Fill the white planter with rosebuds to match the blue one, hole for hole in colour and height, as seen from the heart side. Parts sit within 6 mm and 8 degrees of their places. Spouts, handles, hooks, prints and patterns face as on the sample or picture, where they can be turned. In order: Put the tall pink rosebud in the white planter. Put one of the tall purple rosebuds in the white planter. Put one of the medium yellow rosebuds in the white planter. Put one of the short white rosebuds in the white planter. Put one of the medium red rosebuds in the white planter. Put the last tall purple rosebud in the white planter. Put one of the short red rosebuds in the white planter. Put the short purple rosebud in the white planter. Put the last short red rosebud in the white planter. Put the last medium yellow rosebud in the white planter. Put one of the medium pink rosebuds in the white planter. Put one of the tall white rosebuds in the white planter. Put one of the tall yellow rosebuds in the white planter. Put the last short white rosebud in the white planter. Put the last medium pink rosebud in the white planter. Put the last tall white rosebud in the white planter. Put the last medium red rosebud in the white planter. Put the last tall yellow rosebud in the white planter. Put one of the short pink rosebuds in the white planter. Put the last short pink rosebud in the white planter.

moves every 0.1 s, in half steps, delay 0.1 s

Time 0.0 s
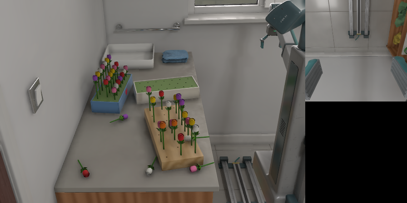C530 R670689727500600500400500500096e668639704

hold
B500500504
B500500515
B500500530
B500500545
B500500557
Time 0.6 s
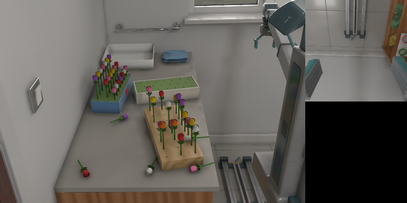C530 R657689728500600500400500494096e660639704

B500500567
B500500573
B500500576
B500500575
B500500571
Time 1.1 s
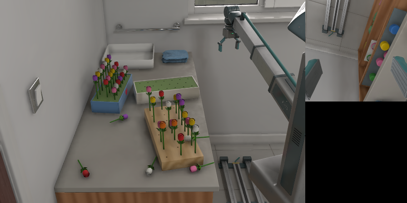C530 R600689721500600500405500470096e611639699

B500500564
B500500554
B500500541
B500500526
B500500511
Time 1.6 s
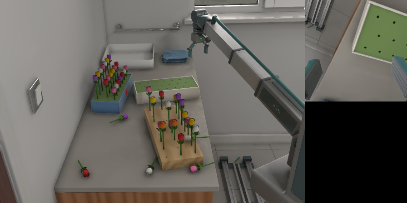C530 R557689706500600500413500451096e569639685

hold
hold
hold
hold
R498486499500502500460
R494472494500506500460
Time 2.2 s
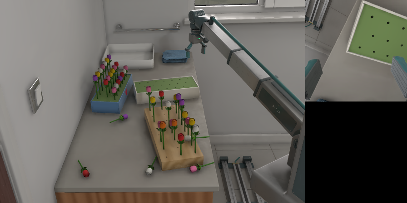C530 R555689705500600500413500451096e566639684

R479456476500518500460
R459450456499528502460
R433458432501542503460
R418470414501552503464
R408484403499560502500
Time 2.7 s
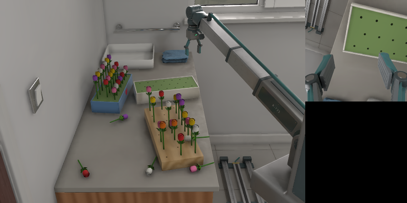C530 R549681699499600500407499464058e561632678

R405492400498566503500
R403494400497570505500
R404494399497574505500
R404494399495578504500
R404496399495578504500
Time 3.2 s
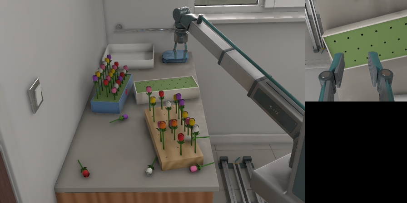C530 R529678678497600500401497511035e544630659

R403496400494578503500
R403496400494578503500
R404496401494576503500
R405496400494574503500
R405498400494568503500
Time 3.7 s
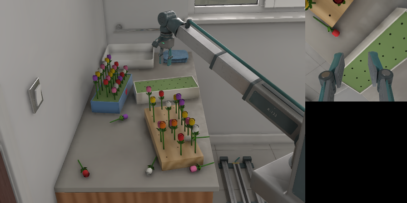C530 R508677657495600499422497563035e527629641

R405502400494564503500
R412514408494554503500
R424526420495546501500
R448534445495532501500
R471536470497520501500
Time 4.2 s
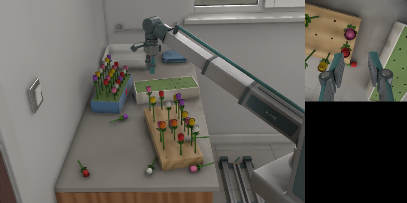C530 R489679637492600498457499590035e511631623

R488526489
hold
hold
hold
hold
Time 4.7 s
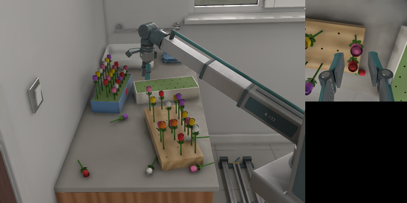C530 R485684633492600497465500594035e508635620

hold
R505510503
R510520503
R511532504
R510538503
R510542503
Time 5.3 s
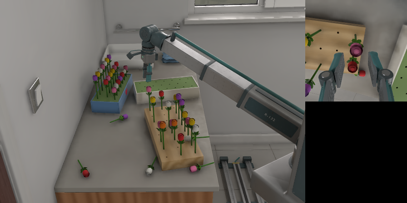C530 R487687634492600497465500594035e510638620

R510546503
R508546502
R505544503
R502540501
R502536501
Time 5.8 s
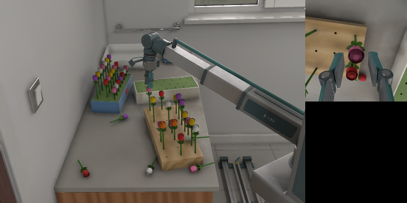C530 R488697634492600497465500594035e511646621

R500530500
R500522500
R500514500
hold
R500504500
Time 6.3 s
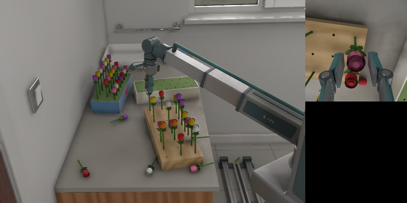C530 R488702634492600497465500594035e512652621

R500502500498502499487
hold
hold
R500500500500500500500
R500498500
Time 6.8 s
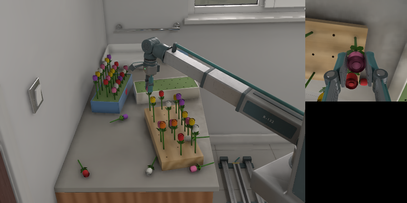C530 R488702634492600497466500594025e512652621

R500486500
R498468499500500500497
R500436500
R501408503
R508400518
R518410538
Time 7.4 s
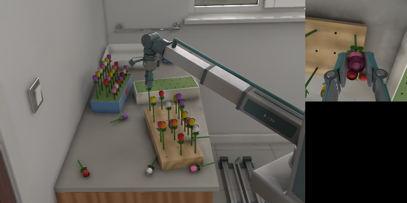C530 R488693634492600497466500594025e511644621

R532434569
R546456598
R556474615502500501500
R560482624
R560486624
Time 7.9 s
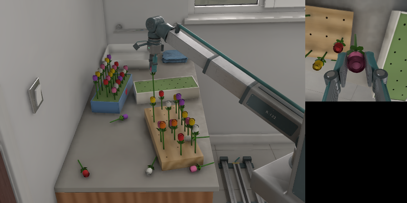C530 R495679649492600497466500594025e517631635

R559486626
R560488624
R559490622502500501500
R552506606
R542522588
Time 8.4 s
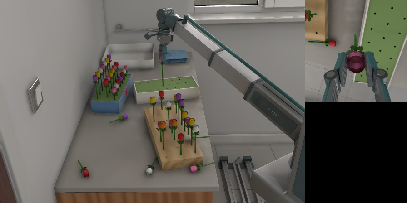C530 R508677675491600497466499594025e528628659

R526536556
R514538529
R504526509
hold
hold
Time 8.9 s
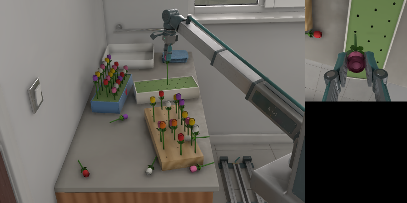C530 R514682687491600498466499594025e533634669

hold
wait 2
R498506499
R499510497
R498514496
R498514496499500502500
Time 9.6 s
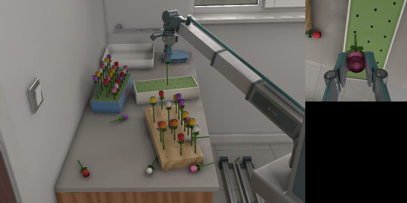C530 R514683687491600498466499594025e533635669

R497514498
R498538499
R498580499
R500594500
R500568500
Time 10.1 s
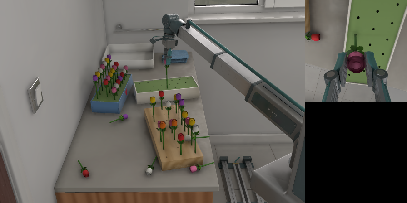C530 R513690687490599498466499594025e533641669

hold
R500500500
hold
hold
hold
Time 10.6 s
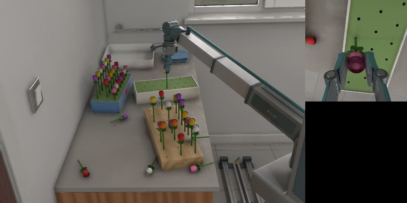C530 R513698687490599498466499594025e533647669

hold
hold
R500500500500500500510
R500500500500500500509
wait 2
R502498501
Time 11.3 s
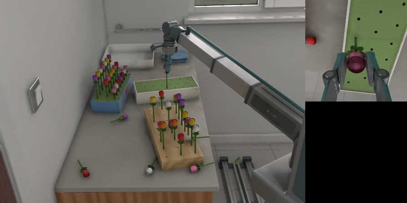C530 R513698687490599498466499594032e533647669

R502490501
R502476501
R501458498
R503442495
R505442475
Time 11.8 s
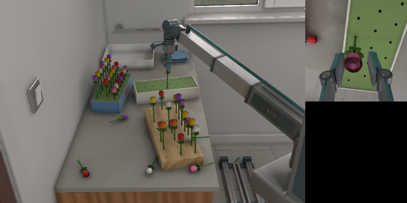C530 R514694687490599498466499594034e533644669

R509454448
R512472415
R515486389
R518498372
R520504369
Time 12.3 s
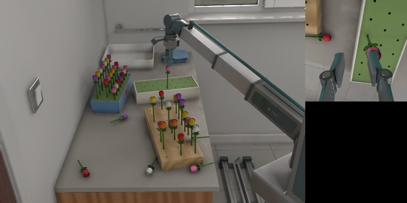C530 R515685675490599498466498594034e535637657

R521504367499500497500
R523502368
R523502368
R524502369498500499500
R524504369
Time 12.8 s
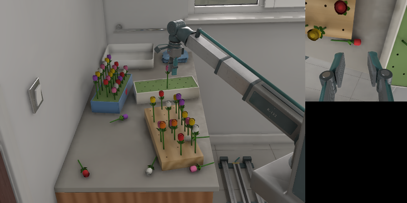C530 R520686647491600498466499594034e540638630

R523506371
R521510374
R521516383498500499500
R516522408
R510526441
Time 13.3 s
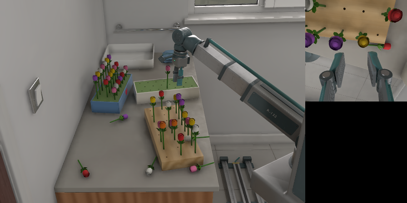C530 R524688619491600498466499594034e546640605

R504522472
hold
hold
hold
R496514500
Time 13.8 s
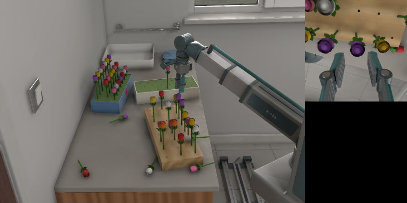C530 R526691612492600497466500594034e548644598

R493528500
R493542500
R496548500
R500544500
R500536500
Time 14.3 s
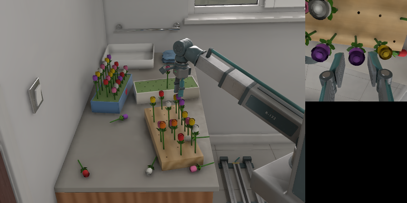C530 R524698612492600497466500594034e547649598

R500522500
R500512500
R500504500
hold
R500500500500500500488
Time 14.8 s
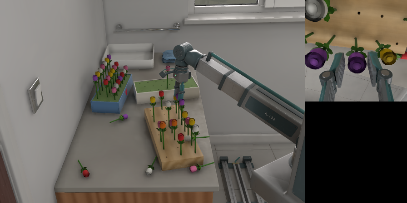C530 R525702612492600497466500594034e547653598

hold
hold
hold
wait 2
R500498500
R500484500
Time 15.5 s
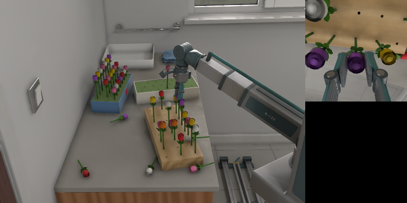C530 R525702612492600497466500594025e547653598

R500466500
R499432502
R495406504
R481396510
R460406518
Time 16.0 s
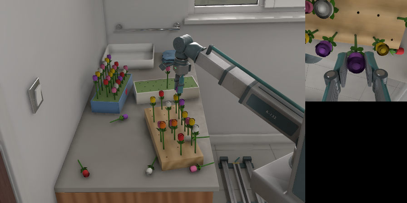C530 R524690612491600497466500594025e547645598

R427436534
R399466548
R384494562
R380512572
R393518586
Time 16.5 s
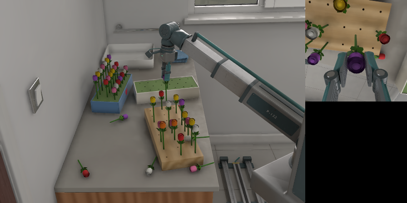C530 R507680621492600497466500594025e532633607

R406516603501500503500
R423510618
R436502627
R448496631501500503500
R453494634
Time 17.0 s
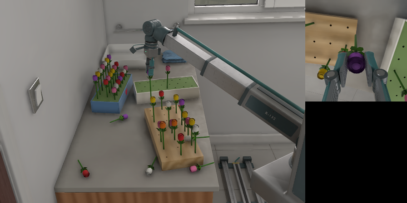C530 R489682644491600497466500594025e513634628

R456494636
R459494636502500501500
R463498629
R470504617
R479512585
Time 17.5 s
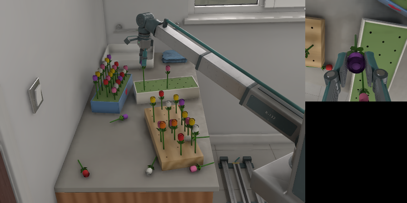C530 R480681673490599497466499594025e503632655

R488518553
R494514522
hold
hold
hold
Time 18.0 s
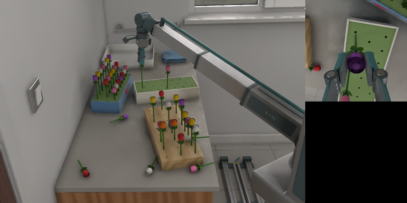C530 R478684682490599498466499594025e500634666

R497510498
R492518498
R490526497
R494528499
R498532499
R500536500
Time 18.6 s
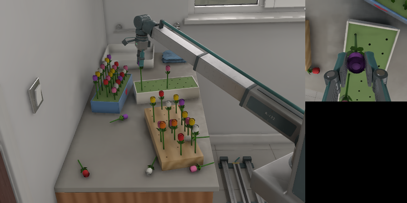C530 R477687681490599498466499594025e499638665

R500540500
R500540500
R500536500
R500528500
R500518500
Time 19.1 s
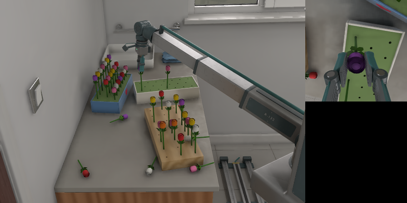C530 R477695681490599498466499594025e499645665

hold
hold
R500504500500500500509
hold
hold
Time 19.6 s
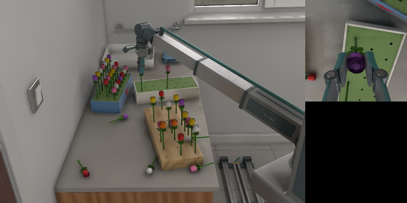C530 R477697681490599498466499594025e499647665

hold
hold
hold
R500492500
R500482500
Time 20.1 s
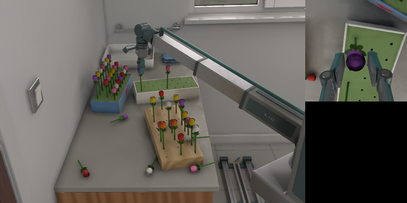C530 R477698681490599498466499594034e499647665

R503464499
R505448496
R516448484
R531460462
R550480437
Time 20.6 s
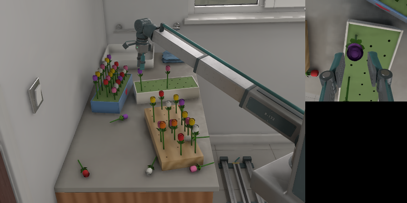C530 R477690681490599498466499594034e500640665

R565498415
R574512404
R578518400
R580520401499500497500
R580520401
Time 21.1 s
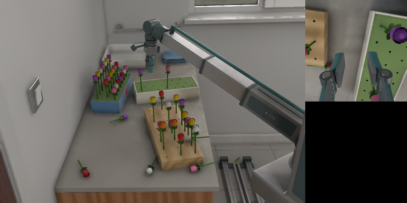C530 R490689664490599498466498594034e513640648

R582520402
R582520402498500499500
R584518401
R583514403
R580516408
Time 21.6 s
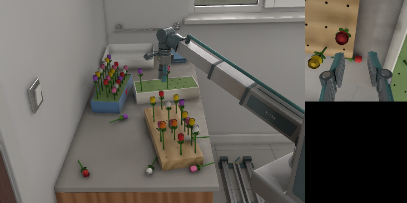C530 R508693643491600498466499594034e530645627

R575522416499500497500
R560528435
R537532459
R518526480
hold
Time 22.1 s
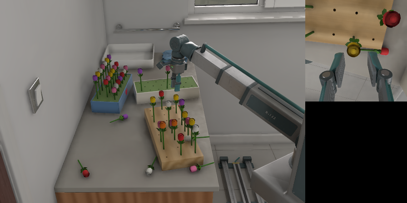C530 R522698626492600497466500594034e544650611

R503506499
hold
hold
R499514502
R496528502
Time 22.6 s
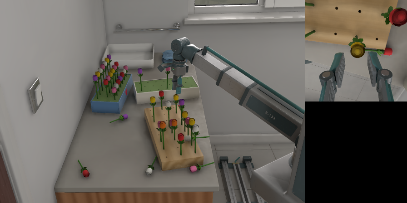C530 R523700625492600497466500594034e545651610

R496542502
R497546501
R500542500
R500534500
R500522500
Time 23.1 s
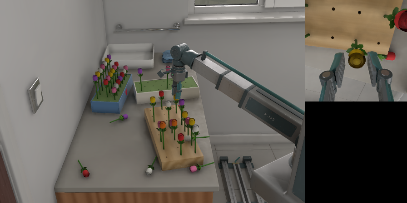C530 R522709626492600497466500594034e544658611

hold
R500504500
hold
R500500500500500500489
R500500500
hold
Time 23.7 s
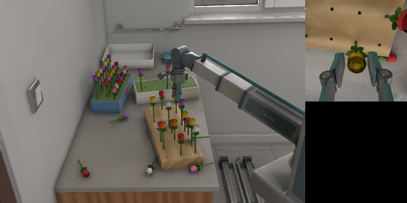C530 R522711626492600497466500594034e544660611

hold
hold
hold
R500494500500500500497
R500482500
R500458500
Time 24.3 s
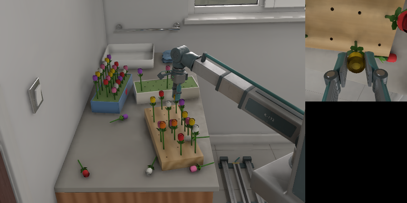C530 R522710626492600497466500594025e544660611

R500432500
R500416507
R502416520500498500500
R506428545
R514446577500496500500
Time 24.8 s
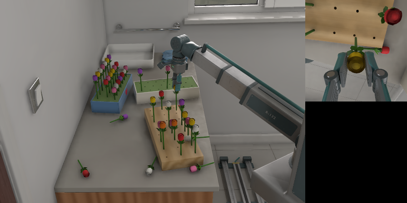C530 R523696627492600497465500594025e544649612

R517464604500494500500
R520476622499492502500
R519484628499490502500
R518490630500490500500
R515494631500490500500
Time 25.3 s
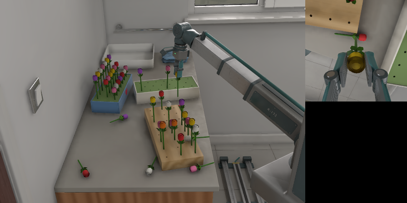C530 R526689650491600496461500592025e546641632

R511496630502492501500
R506498630502492501500
R500498629502492501500
R489498627502490501500
R474500626502492501500
